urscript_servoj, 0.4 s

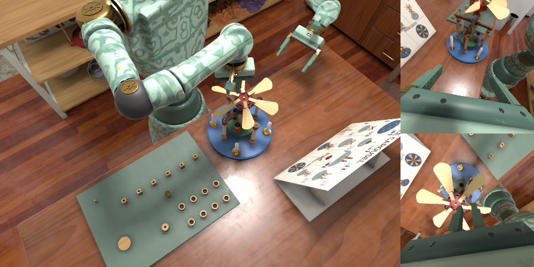R joints 100 27 -90 110 -118 106 -84, 411 -67 1057, -1 5 -100, -73 -68 -2, 20. L joints 49 59 -53 87 -86 86 70, 454 255 944, -6 -77 -63, -100 9 0, 110. Torso joints 361. Base. Camera 716 -517 1765, -35 33 -88, 75 66 -5
servoj([1.7481, 0.4774, -1.5788, 1.9181, -2.0673, 1.8501, -1.4675]) # right
rq_move(209) # right
servoj([0.8501, 1.0272, -0.9289, 1.5189, -1.5047, 1.5051, 1.2273]) # left
rq_move(0) # left
set_torso([0.361])
set_base([0.000, 0.000, 0.0000])

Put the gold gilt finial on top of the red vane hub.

servoj([1.6729, 0.8208, -1.6439, 2.0654, -2.1479, 1.7875, -1.5606]) # right
servoj([0.8486, 1.0250, -0.9304, 1.5159, -1.5059, 1.5038, 1.2259]) # left
set_torso([0.363])
set_base([0.000, 0.000, 0.0001])
